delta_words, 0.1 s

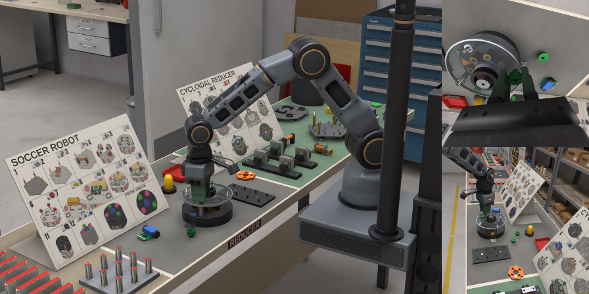R -67 805 1661, 1 100 0, -27 0 -96, 24. Base. Camera 899, -1 37 93, 100 2 0

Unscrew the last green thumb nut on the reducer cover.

R right 0 ccw 11 open 15 B500500500
